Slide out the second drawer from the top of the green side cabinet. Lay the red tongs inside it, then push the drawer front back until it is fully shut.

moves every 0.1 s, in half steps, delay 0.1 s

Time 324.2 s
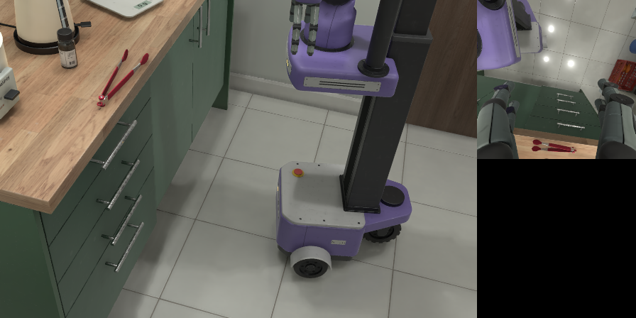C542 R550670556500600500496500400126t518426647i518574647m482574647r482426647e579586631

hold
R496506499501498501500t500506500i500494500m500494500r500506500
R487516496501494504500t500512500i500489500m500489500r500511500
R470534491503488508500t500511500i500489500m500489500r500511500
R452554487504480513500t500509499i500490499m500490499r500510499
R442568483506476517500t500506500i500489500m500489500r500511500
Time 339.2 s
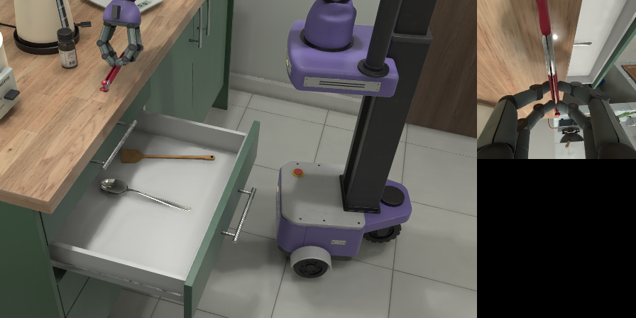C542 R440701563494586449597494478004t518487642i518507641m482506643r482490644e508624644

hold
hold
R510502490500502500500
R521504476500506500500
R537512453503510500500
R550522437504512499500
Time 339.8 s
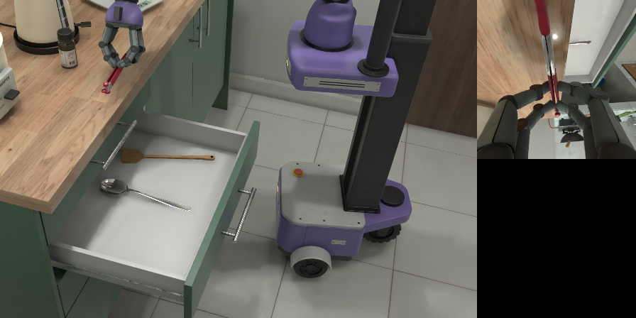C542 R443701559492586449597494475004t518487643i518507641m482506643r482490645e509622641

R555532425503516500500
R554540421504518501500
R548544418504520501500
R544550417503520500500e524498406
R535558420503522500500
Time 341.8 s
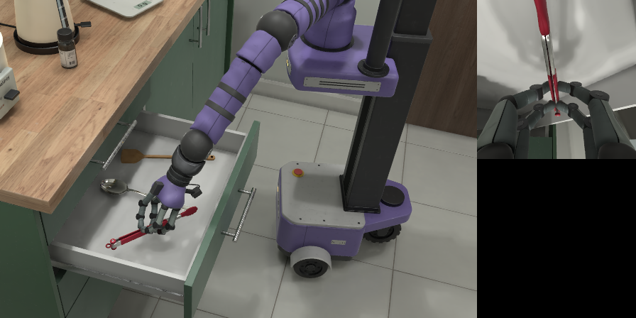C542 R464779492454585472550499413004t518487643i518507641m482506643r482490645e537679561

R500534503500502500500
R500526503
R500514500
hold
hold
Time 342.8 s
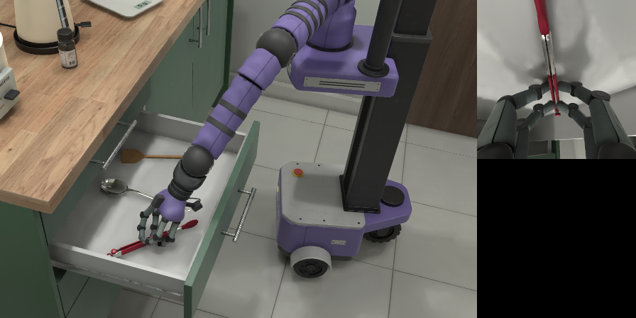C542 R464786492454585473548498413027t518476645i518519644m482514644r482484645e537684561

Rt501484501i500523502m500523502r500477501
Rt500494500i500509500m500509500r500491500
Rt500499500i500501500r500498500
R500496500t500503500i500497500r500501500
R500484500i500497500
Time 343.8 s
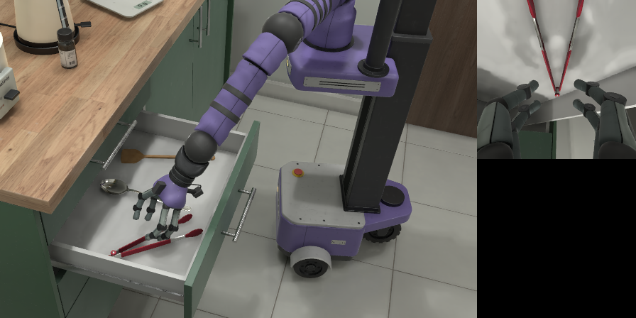C542 R465768493451584477553508415055t519465647i518536647m482535646r482464646e541669559

R543412510529486516500e573430479
R563426516530484515500e587436479
R581448522529486514500e594444483
R592468528529488514500
R601484528527488512500
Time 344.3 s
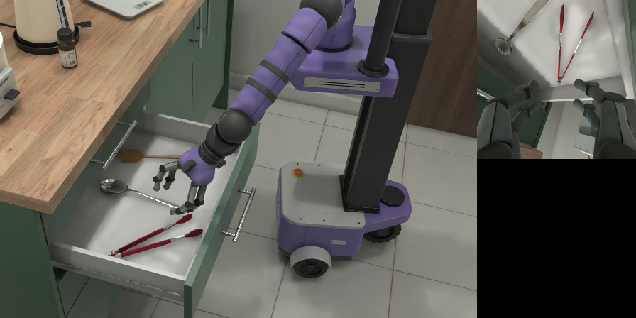C542 R483750498442581492561537429055t519465647i518536647m482535646r482464646e564651554

R602492529526488511500
R602496532527490509500
R602496529526490508500
R602500529526490508500
R600510529527490509500
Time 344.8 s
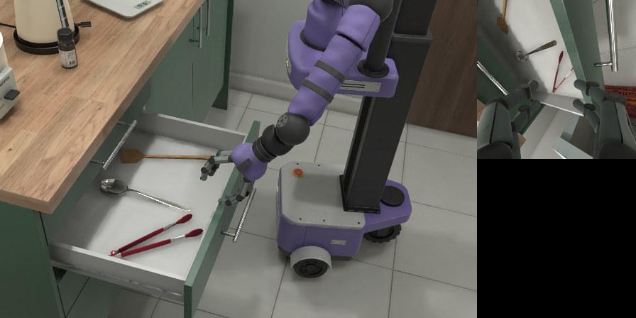C542 R511749507435576504563557448055t519465647i518536647m482535646r482464646e590647554

R591532527530488509500
R580554524531488508500e539538494
R558576517530490506500e512560484
R538592509527492507500e502584480
R520598505523492505500e494596480
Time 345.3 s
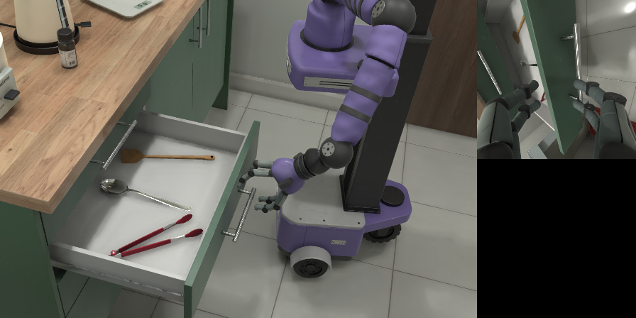C542 R529765513428568516562573472055t519465647i518536647m482535646r482464646e601661552

R509592503518494504500e491596486
R501568501513496501500
R500542500506496500500
R499518499503498500500
R500506500
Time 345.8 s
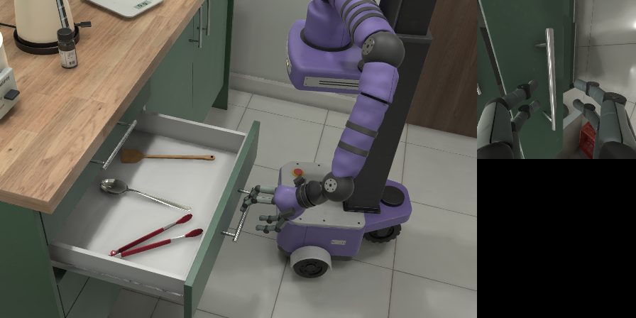C542 R530781513426564521562577483055t519465647i518536647m482535646r482464646e598677550

hold
hold
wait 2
R492498503
R482498505
R470498508
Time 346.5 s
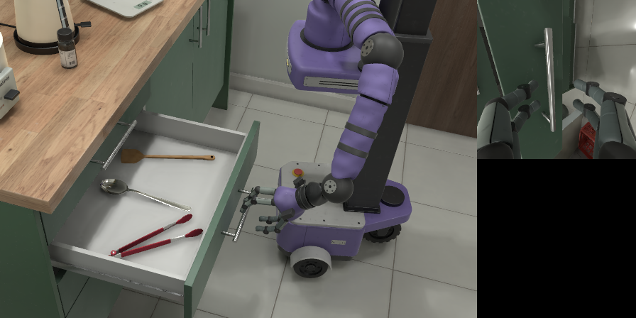C542 R529781514426564521562577483055t519465647i518536647m482535646r482464646e597677549

R465500511
R461500512
R458500512
R441498515
R420500523
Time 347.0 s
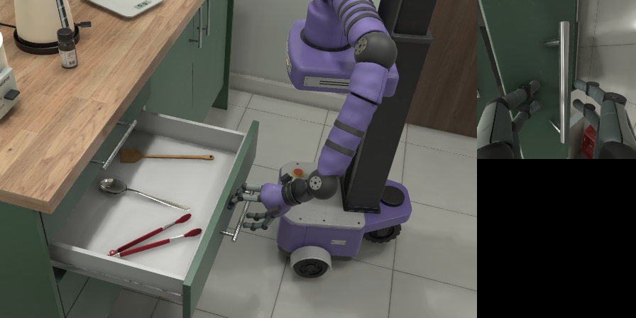C542 R519781516426564521562577483052t519467646i518536647m482535646r482466646e592676549

R406500526t500496501r500498501
R400500529
R399500530t499496501r500498501
R400500529t499496501
R402498527e441510504
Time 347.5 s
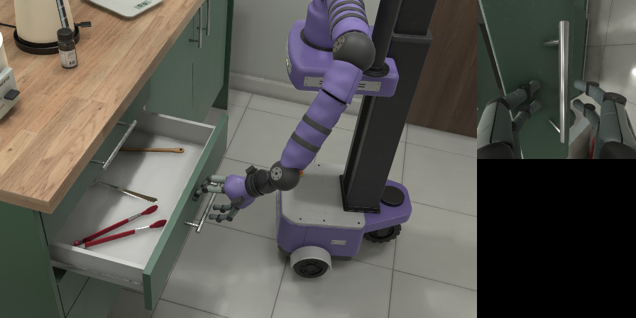C542 R494781523426564521562577483053t518466647i518536647m482535646r482465647e576677549

R402498527e441512507
R402500527t500497500r500500499
R402500527
R402500527
R404500527t501497500
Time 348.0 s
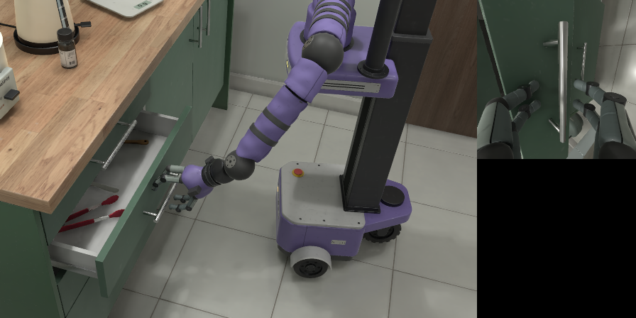C542 R466781531426564521562577483054t518465647i518536647m482535646r482465646e557681552

R414498526
R425498523
R439500517t500500501
R452500512t500502500
R463498509
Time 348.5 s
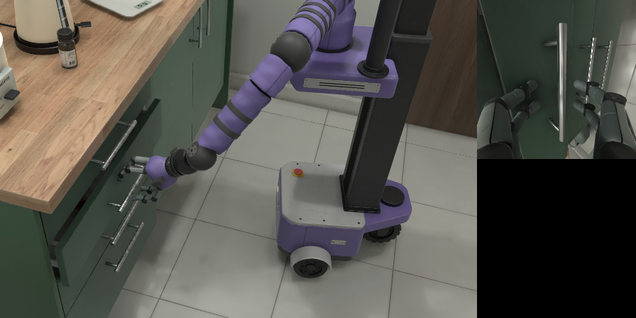C542 R445781537426564521562577483056t519463647i518536647m482535646r482465646e542685558

R472500509
R477500506
R485500505
R492498503
R494500503r500500501
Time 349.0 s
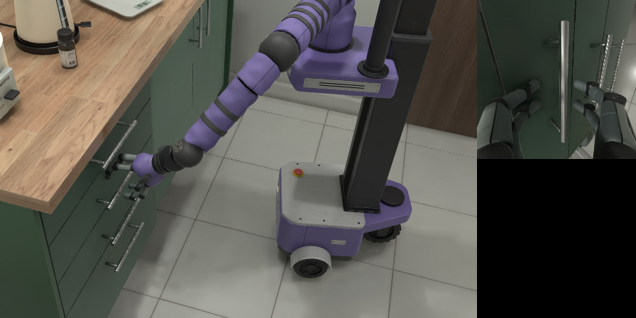C542 R439781538426564521562577483052t519467646i518536647m482535646r482465646e538686560

Rt499497501
hold
R499502501t499496501r500498501
R506502500t500495501
R518500495t500495501
R541496489r500499500
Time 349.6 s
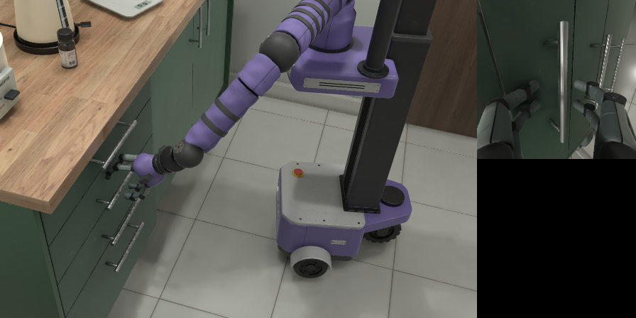C542 R441781538426564521562577483056t518464647i518536647m482535646r482465647e540686559

R562492482t500501500
R573480479r500500499
R576466479
R569460480
R556460485e551458485
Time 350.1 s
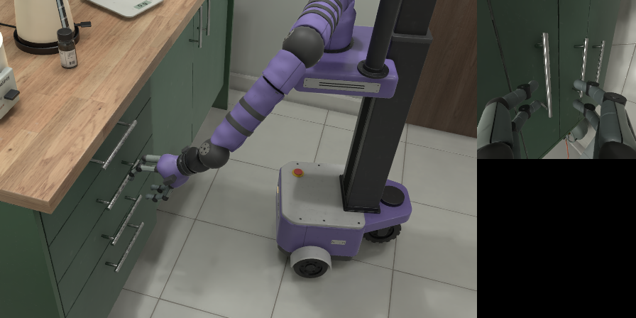C542 R459774533426564520562577483055t518464647i518536647m482535646r482465646e555676553

R538468492e537468491
R523478494e521480495
R510492498
hold
R500500500
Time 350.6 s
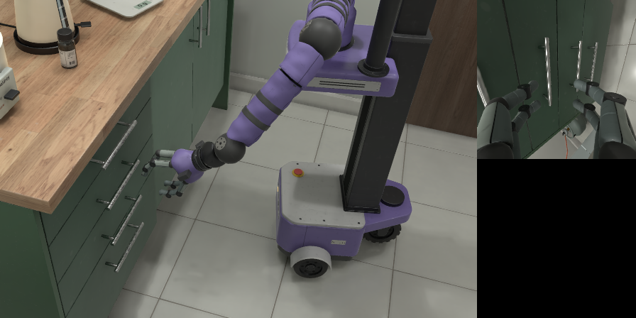C542 R465769531426564521562577483055t518464647i518536647m482535646r482465646e561671551

hold
hold
hold
hold
hold
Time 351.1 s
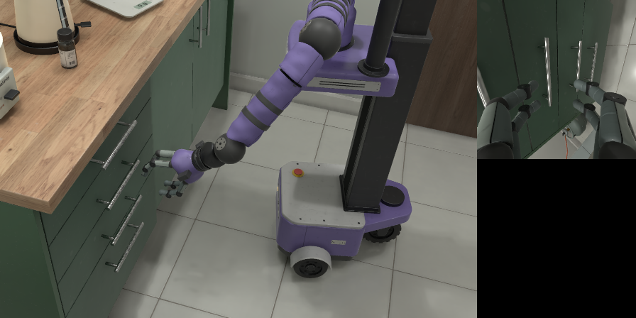C542 R465769531426564521562577483055t518464647i518536647m482535646r482465646e561671551

hold
hold
hold
hold
hold
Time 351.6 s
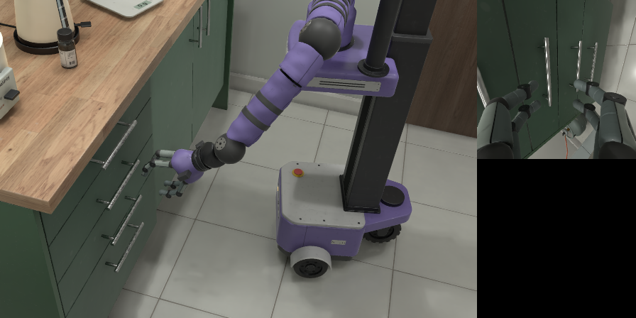C542 R465769531426564521562577483055t518464647i518536647m482535646r482465646e561671551

done
